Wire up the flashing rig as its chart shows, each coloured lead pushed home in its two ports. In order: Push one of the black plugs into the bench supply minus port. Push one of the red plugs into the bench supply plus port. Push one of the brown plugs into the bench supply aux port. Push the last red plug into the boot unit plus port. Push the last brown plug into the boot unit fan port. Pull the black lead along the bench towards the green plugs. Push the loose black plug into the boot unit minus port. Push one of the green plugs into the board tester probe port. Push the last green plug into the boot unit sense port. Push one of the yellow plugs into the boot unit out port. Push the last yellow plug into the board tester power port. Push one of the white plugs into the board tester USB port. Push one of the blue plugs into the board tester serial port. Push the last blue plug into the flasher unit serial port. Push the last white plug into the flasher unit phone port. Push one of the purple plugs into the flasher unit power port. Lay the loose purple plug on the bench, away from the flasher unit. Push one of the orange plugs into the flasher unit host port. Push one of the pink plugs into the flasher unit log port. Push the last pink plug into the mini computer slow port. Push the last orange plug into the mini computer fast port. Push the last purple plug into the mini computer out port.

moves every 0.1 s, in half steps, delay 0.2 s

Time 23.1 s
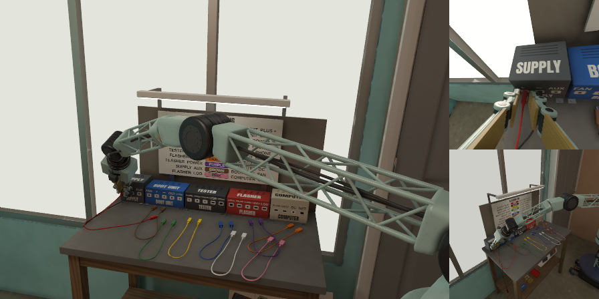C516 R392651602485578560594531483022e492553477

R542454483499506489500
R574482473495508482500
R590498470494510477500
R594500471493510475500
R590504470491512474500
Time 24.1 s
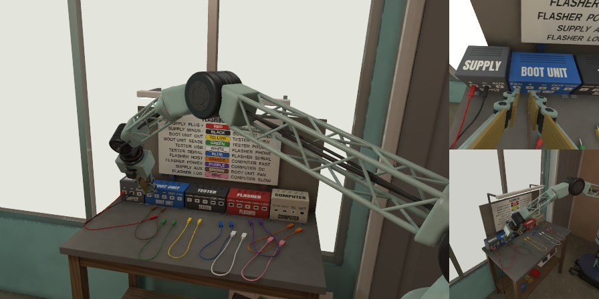C516 R427644590513582556596503472022e496524473

hold
hold
hold
R501500498501500498500
R499498498
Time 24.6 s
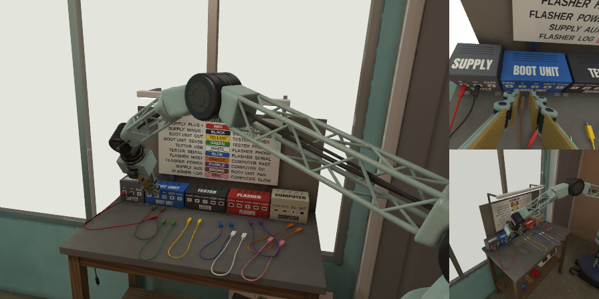C516 R428645589516582555596501471022e496525474

hold
hold
hold
hold
hold
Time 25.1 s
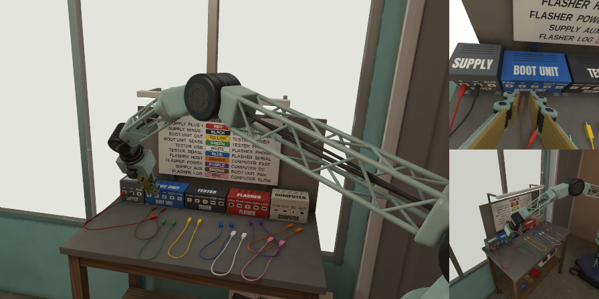C516 R428644589517582555596500471022e496525474

hold
hold
hold
R500504500
R500528500500504500500
